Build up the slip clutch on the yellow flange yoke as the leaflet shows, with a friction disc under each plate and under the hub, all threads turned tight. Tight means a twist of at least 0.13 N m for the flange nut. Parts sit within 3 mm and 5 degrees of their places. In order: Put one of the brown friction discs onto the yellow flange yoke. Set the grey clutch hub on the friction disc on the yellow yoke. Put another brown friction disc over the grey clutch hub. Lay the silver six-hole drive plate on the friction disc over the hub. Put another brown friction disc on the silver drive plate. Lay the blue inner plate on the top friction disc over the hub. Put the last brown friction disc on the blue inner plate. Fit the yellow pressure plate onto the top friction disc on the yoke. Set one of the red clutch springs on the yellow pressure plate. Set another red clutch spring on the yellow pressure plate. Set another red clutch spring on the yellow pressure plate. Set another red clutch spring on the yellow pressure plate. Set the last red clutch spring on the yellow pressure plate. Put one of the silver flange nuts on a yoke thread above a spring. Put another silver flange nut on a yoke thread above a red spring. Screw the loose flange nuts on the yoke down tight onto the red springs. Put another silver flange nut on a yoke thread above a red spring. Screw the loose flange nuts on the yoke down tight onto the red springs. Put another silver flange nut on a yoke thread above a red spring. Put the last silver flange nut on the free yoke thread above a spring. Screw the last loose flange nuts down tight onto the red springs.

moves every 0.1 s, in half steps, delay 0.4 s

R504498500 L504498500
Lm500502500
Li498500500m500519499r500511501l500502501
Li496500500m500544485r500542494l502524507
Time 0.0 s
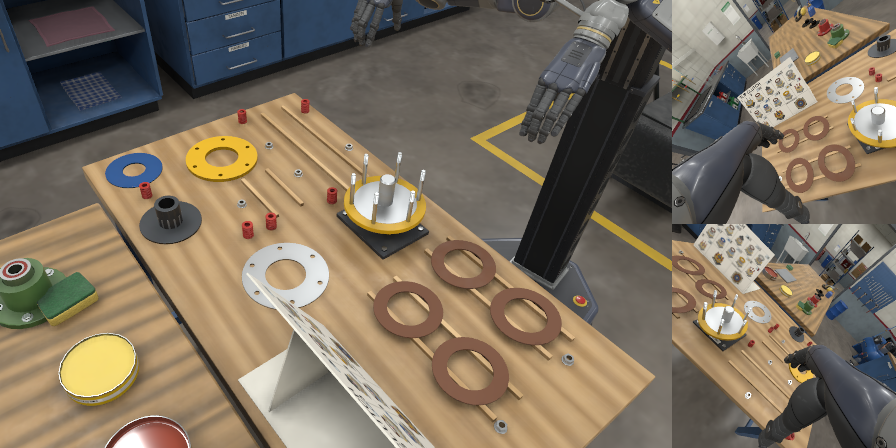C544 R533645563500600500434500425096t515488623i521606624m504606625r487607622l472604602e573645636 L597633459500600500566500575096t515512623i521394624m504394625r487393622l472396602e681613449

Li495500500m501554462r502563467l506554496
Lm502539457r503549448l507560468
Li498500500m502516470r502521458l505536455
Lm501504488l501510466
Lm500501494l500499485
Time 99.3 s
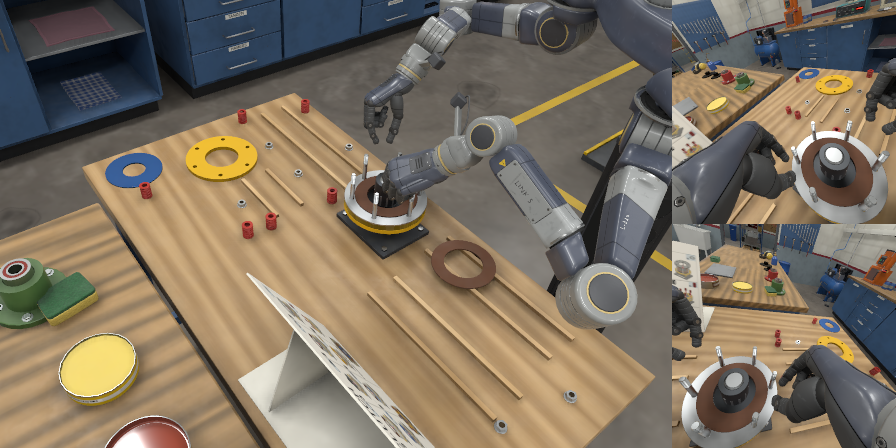C544 R533677504504592462401498484006t515532625i515562626m506544574r490540566l480534561e584648600 L539676460495593535599502510006t515468624i516438625m506456574r490460566l481466560e607662383

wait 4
L502500498
R500500500
hold
L502500500
hold
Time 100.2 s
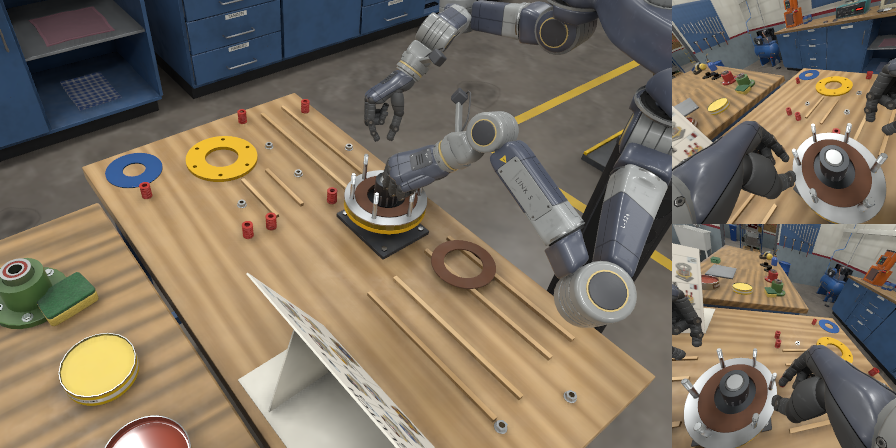C544 R533675504504592462401498484006t515532625i515562626m506544574r490540566l480534561e584647600 L539675460495593535599502510006t515468624i516438625m506456574r490460566l481466560e606661383

hold
Lt500501500i500498500
Lt500510502i499487502
Lt500526502i499471502l500499500
Lt500537499i499464499
Lt500533496i500471496l499497498
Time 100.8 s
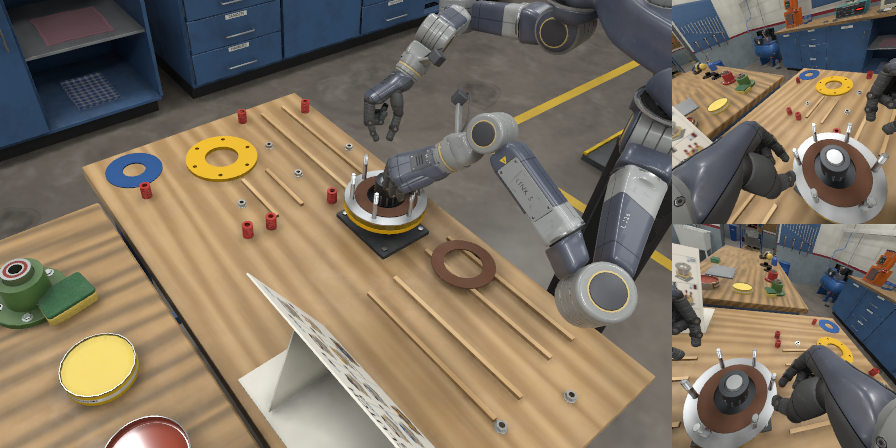C544 R533676504504592462401498484006t515532625i515562626m506544574r490540566l480534561e584647600 L539675460495593535599502510006t515468624i516438625m506456574r490460566l481466560e606661383

Ll499497499
Ll499497500
hold
Lt501501500
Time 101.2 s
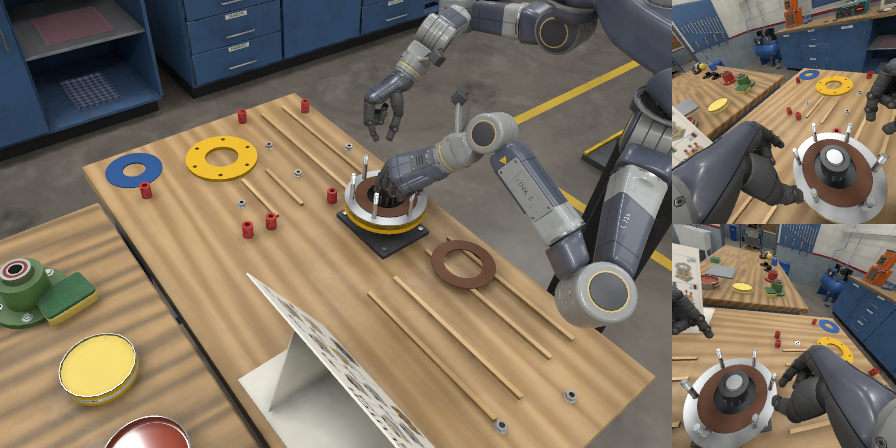C544 R533676504504592462401498484006t515532625i515562626m506544574r490540566l480534561e584647600 L539675460495593535599502510054t515499626i514404626m506456574r490460566l480465560e606661383

hold
hold
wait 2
Rt500495501i499508501
Rt500481502i499522502
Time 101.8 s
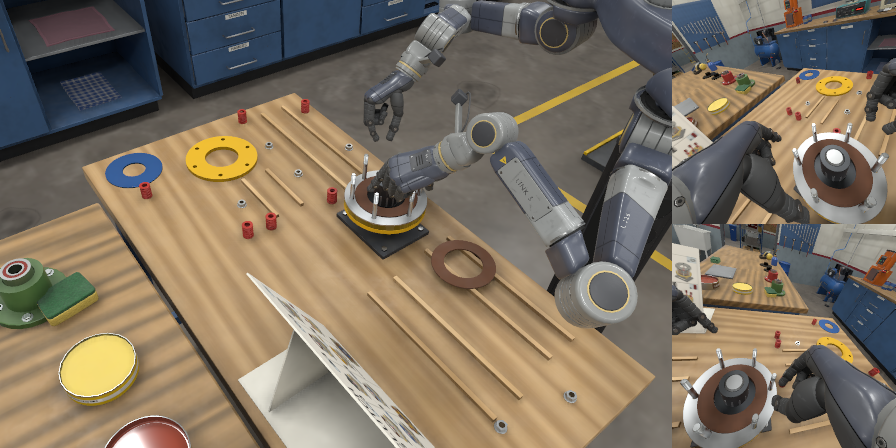C544 R533676504504592462401498484006t515532625i515562626m506544574r490540566l480534561e584647600 L539675460495593535599502510071t515512623i515396624m506456574r490460566l479461560e606661383

Rt500466501i499535500l500502499
Rt500464498i500534497l499503499
Rt500475496i501521496l499502501
Rl500501500
Rl500501500
hold
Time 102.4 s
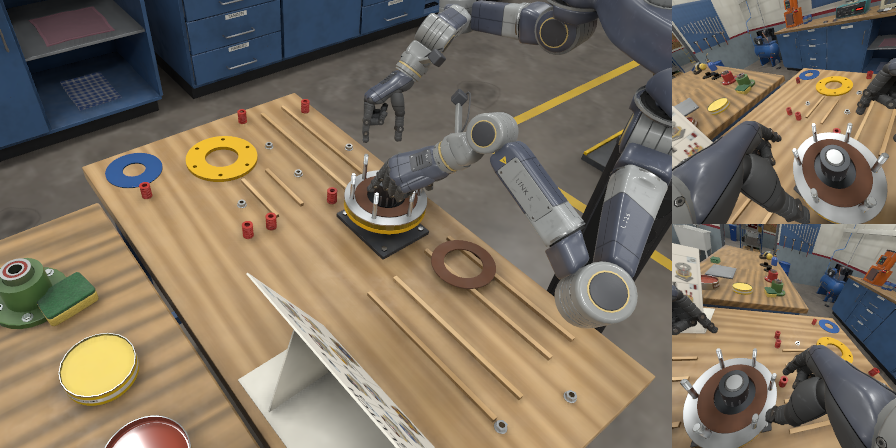C544 R533676504504592462401498484047t515505627i514591627m506544574r490540566l480535560e584647600 L539675460495593535599502510071t515512623i515396624m506456574r490460566l479461560e606661383

Rl500501500
Rl500501500
hold
hold
B500498501
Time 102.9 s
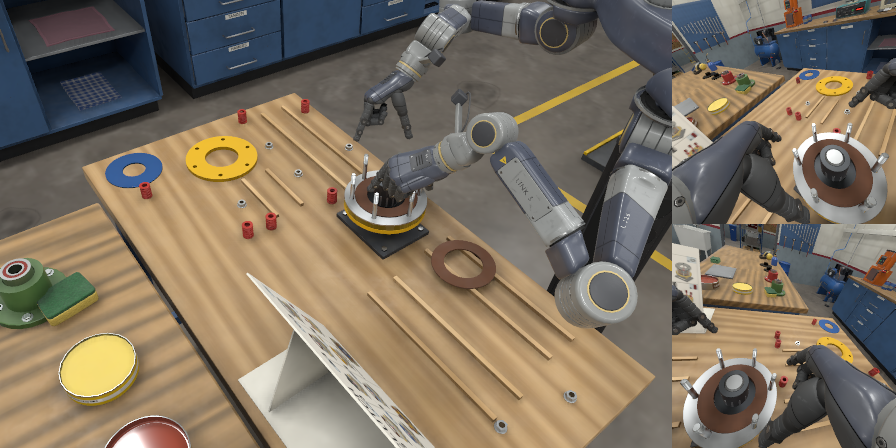C544 R533676504504592462401498484072t515488623i515605624m506544574r490540566l479538560e584647600 L539675460495593535599502510071t515512623i515396624m506456574r490460566l479461560e606661383

B500495502
B501491504
B502487506
B502483508
B502479509
B503475511
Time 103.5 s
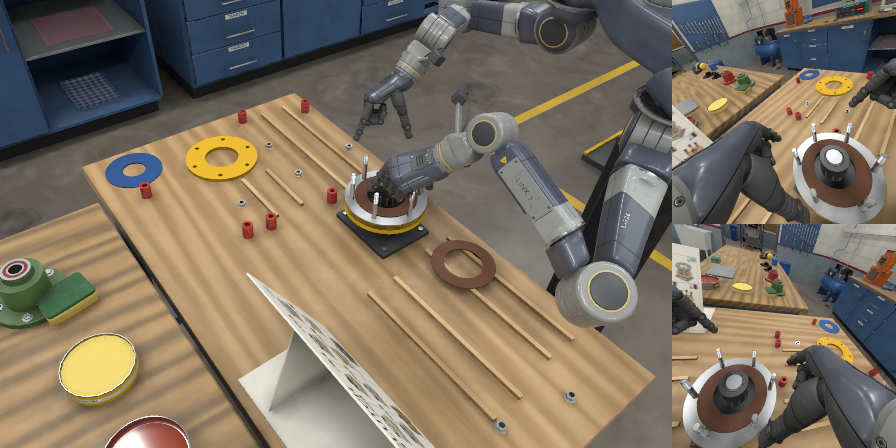C544 R533676504505592462401498484072t515488623i515605624m506544574r490540566l479538560e584647601 L539675460495593536599502511071t515512623i515396624m506456574r490460566l479461560e606661384

R504498502 B503471513
B503468515
B504465516
B505461518
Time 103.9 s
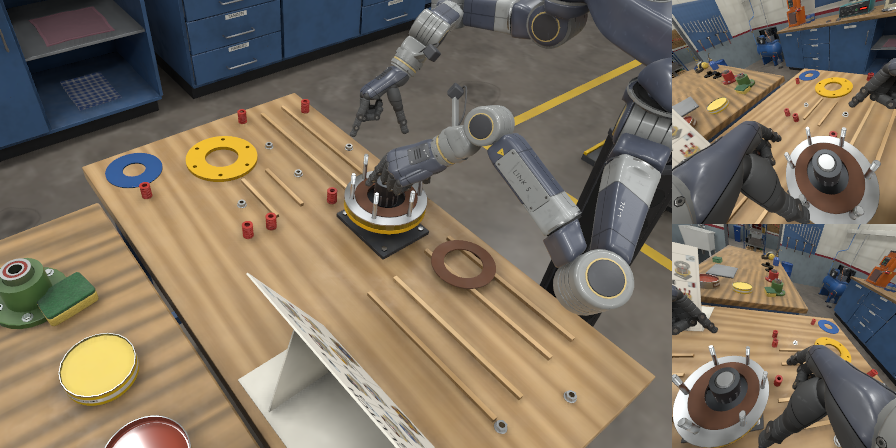C544 R531676509506592462402498482072t515488623i515605624m506544574r490540566l479538560e580647606 L538675465494593535599502513071t515512623i515396624m506456574r490460566l479461560e607661390

B505457520
B506454521
B506452522
B506449523
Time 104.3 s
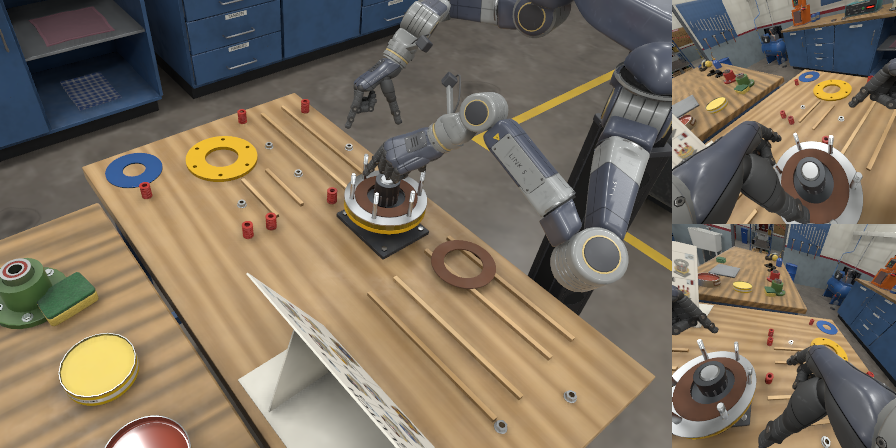C544 R528675518507592463403498477072t515488623i515605624m506544574r490540566l479538560e572647616 L537675475492593535598502518071t515512623i515396624m506456574r490460566l479461560e609661401

B506446525
B507443526
B508440527
B508438528
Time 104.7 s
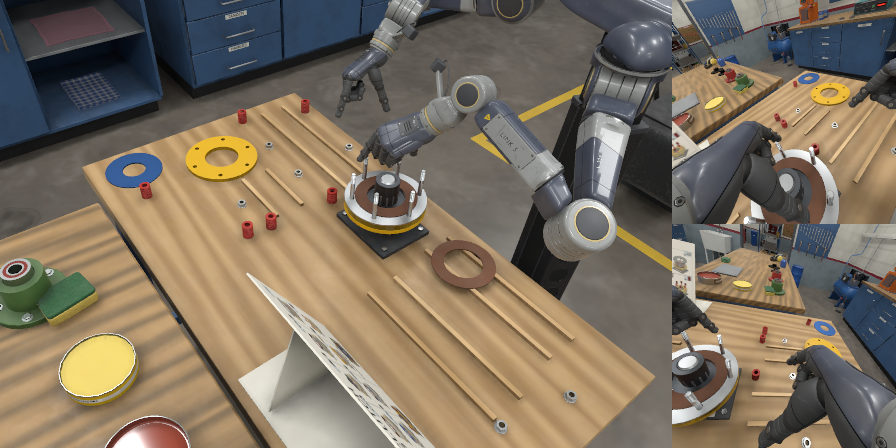C544 R522676530510592463404498470072t515488623i515605624m506544574r490540566l479538560e560647630 L534675487490593534597502524071t515512623i515396624m506456574r490460566l479461560e611661418

B508436529
B508435530
B509433531
B509432531
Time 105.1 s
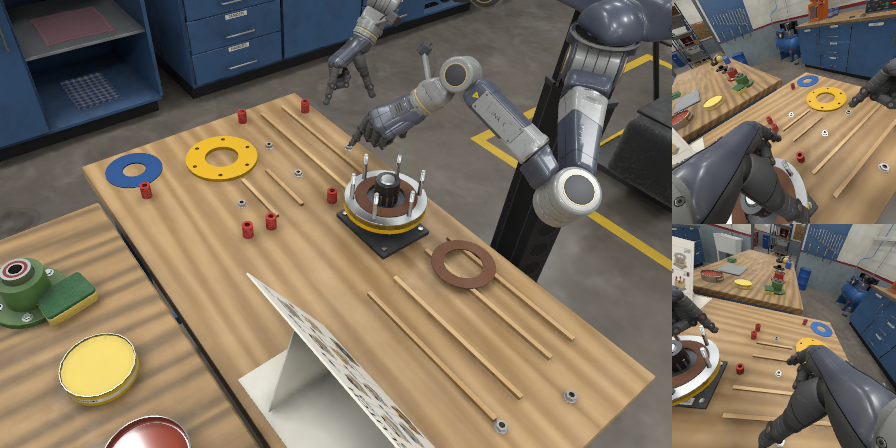C544 R514675544513592464407498463072t515488623i515605624m506544574r490540566l479538560e544647647 L529675503487593533595502532071t515512623i515396624m506456574r490460566l479461560e612661440

B509430532
B509429532
B509429533
B509429533
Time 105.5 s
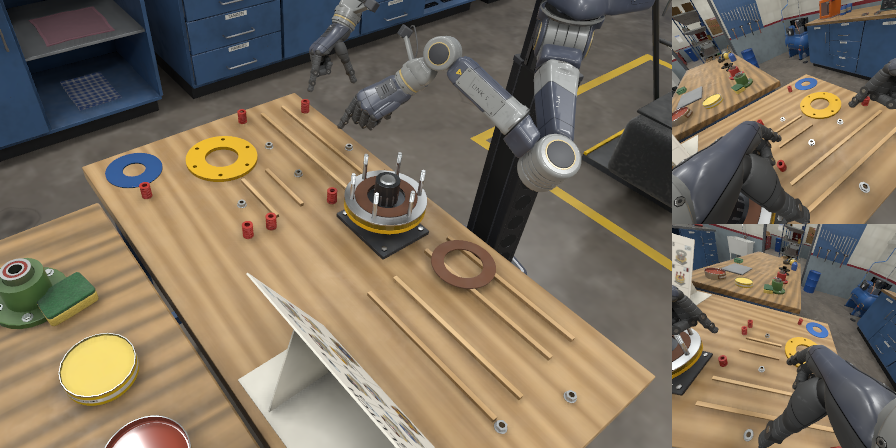C544 R503675559516592465411498454072t515488623i515605624m506544574r490540566l479538560e523647665 L522675520484593532591502541071t515512623i515396624m506456574r490460566l479461560e610661465

B510428533
B510427533
B509427533
B509428533
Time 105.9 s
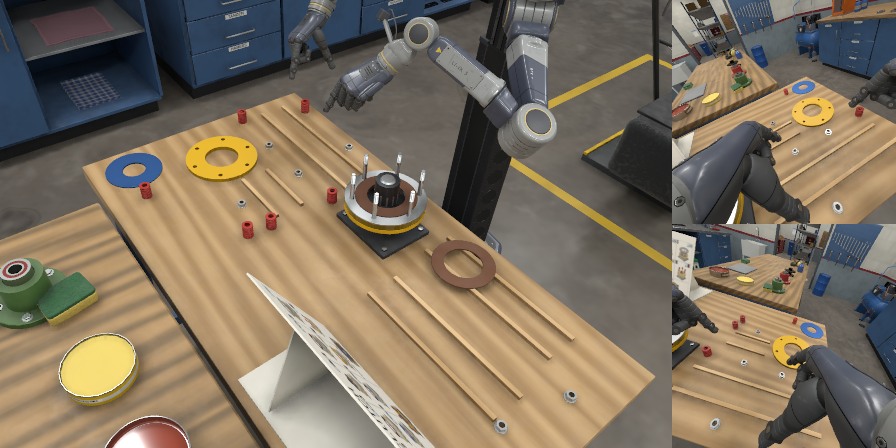C544 R490676575520592467416498445072t515488623i515605624m506544574r490540566l479538560e500647681 L513675537481593530587502550071t515512623i515396624m506456574r490460566l479461560e606661491

B509429533
B509430532
B509431532
B509432531
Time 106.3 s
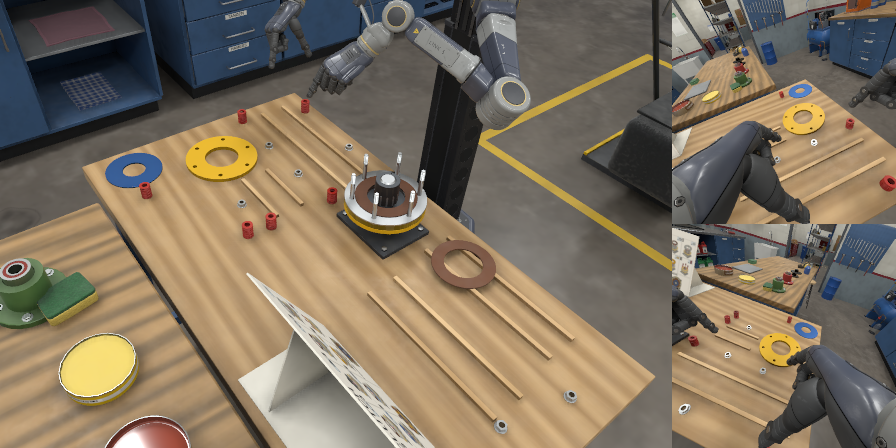C544 R477676587522592469422498438072t515488623i515605624m506544574r490540566l479538560e474647696 L503675552478593528582502558071t515512623i515396624m506456574r490460566l479461560e599661518

B509433531
B509434530
B508436529
B507439528
